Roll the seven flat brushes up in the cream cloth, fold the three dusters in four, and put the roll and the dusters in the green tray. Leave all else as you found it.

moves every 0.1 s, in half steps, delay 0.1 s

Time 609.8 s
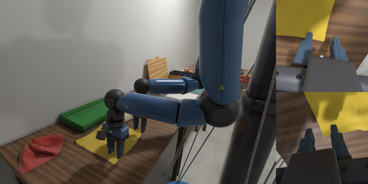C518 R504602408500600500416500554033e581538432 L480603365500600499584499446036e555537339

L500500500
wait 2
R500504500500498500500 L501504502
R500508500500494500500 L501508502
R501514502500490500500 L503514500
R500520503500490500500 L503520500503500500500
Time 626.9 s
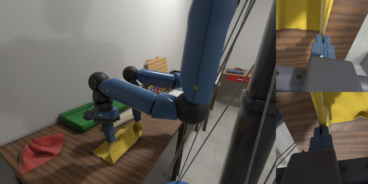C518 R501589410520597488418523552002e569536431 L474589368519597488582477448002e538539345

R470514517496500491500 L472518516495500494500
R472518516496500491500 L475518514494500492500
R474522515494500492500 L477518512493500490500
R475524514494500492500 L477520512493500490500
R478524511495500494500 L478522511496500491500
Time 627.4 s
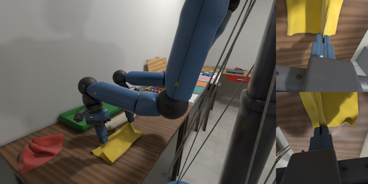C518 R493594414528594483420533551002e557531432 L467594372527595483580468450002e526539350

R481524512495500494500 L483522510497500492500
R484524509497500492500 L484522509495500494500
R486522508498500494500 L486524508495500494500
R486522508498500497500 L488524507495500494500
R488524507498500497500 L489522506495500494500
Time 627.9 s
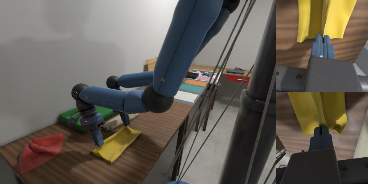C518 R488601417534592479423540549002e545525433 L462601374534591479577460451002e515537355

R489522506496500495500 L491520504496500495500
R491518504 L492520503498500497500
R494516505499502498500 L495518504498500497500
R497516502499500498500 L497514502
R497512502499500498500 L497510502499500498500
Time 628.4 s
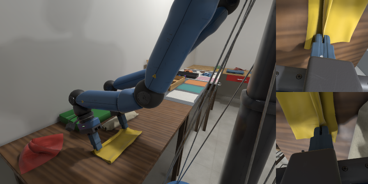C518 R486607418537590477424544548002e534516434 L460607376538589476575455453002e508534358

R498506501 L498506501
hold
hold
hold
hold
R500498500500500500507 L500500500500500500510
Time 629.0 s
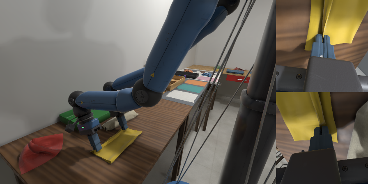C518 R485608418537590476424544548002e532514434 L460608376539589476575454453002e507534359

R500498500500500500516 L498498501500500500516
R498496501 L498496501
R498496501 L497496502
R495494504502500503500 L494496505
R494494505505500506500 L489494506501500502500
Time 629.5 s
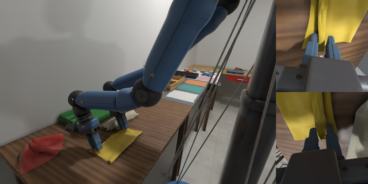C518 R485608419537590476424544548018e532515434 L459607376539589476575454453018e507534359

R490492507506500508500 L484494509502500503500
R489490508506500511500 L483494510
R489488506507500512500 L486494511502500503500
R492488506508500511500 L487492510502500503500
R494482505508500511500 L491486504505500506500
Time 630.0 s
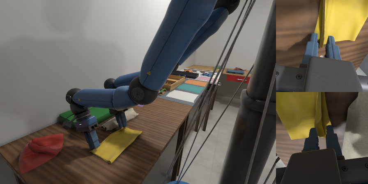C518 R482605421528594482421534551018e541522434 L455606379537590477576457452018e504532360

R498476504507500512500 L492480503506498511500
R501470504508500514500 L496472501507498512500
R502466503510500513500 L494464499508498514500
R502468506510500513500 L493464498508496514500
R504472509507500512503 L493468498507496512503
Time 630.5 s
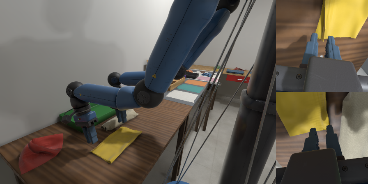C518 R482598422518598489418521553018e550528433 L453600380528594483581467451018e509535358

R512476516506500511500 L493474490507494512500
R522480523506500508506 L493478480504492512506
R534482532506500508500 L494478469504490512500
R546482538506500508509 L495478464506490511500
R548484541506500508500 L496480461506490511503
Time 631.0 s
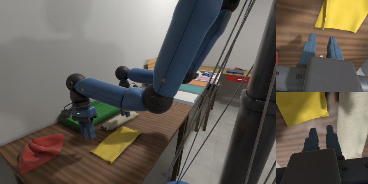C518 R486592427508600495416509554018e562533434 L451592375517598490587480455024e516537353

R546486538505500506512 L496482461504490512506
R536490531504500505500 L494488469503492510500
R523496520504500505500 L496494481502494506500
R511498512 L497496490502496503500
hold
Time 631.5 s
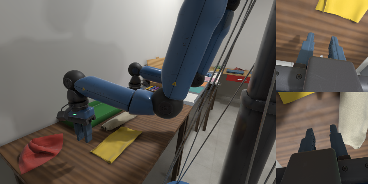C518 R497588436501600499416501554030e576538436 L450588367509600495592490462030e521538349

hold
hold
L507504502501500502492
L514512505502500503485
L523520508501500504500
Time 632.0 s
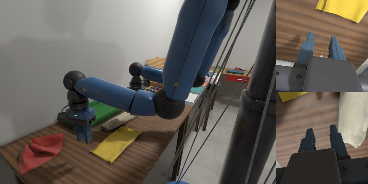C518 R497588437501600500416501554030e576538436 L451589367507600497592492462028e524539349

L530526510502500506481
L534532512504500505500
L534534512504500505492
L528534514504500505500
L522534513504500505500
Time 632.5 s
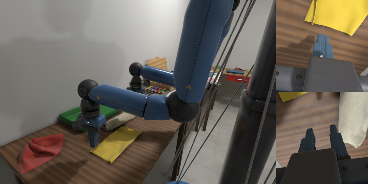C518 R498588437501600500416501554030e576538436 L459598370502600499593498462000e534539346

L517536512504500505500
L511536512504500505500
L504532509504500505500
L502526506
L498518507502500503500
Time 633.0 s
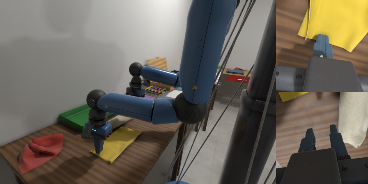C518 R497588437501600500416501554030e576538436 L462606372498600502593502462000e538539345

L489510508504500505500
L481506512502500506500
L478504514
L476502515501500502500
L476500515
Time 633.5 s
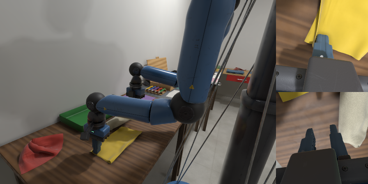C518 R498588437501600500416501554030e576538436 L458609376495600504592506462000e536540346

L476500515
L476500515
L478500514
L480498513
L484500509
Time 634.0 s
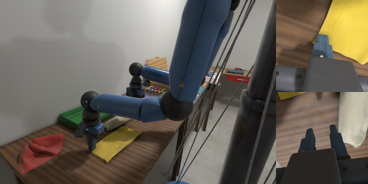C518 R497588437501600500416501554030e576538436 L451609380495600504592506462000e528539349

L489500506
hold
L498498501
hold
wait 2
R502500503 L501492502500496500500
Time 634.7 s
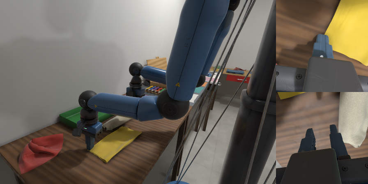C518 R497588437501600500416501554030e576538436 L449609381495600504592506462000e526539350

R505500506 L501484504500490500500
R510498513 L502476506500486497500
R514498519 L503470508500484497500
R519498526 L503468510499484498500
R523496530 L506470511499482498510
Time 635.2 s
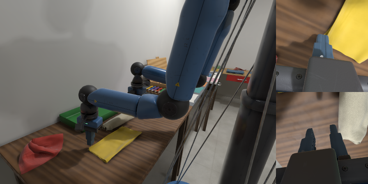C518 R501588441501600500416501554030e579538437 L450603383496600503596505474000e526539350

R525496534 L510476513500478497507
R527498537 L515482516500474497509
R529496538 L522484519500472497500
R530496540 L528484521499472498506
R530496540 L535484527499470498500
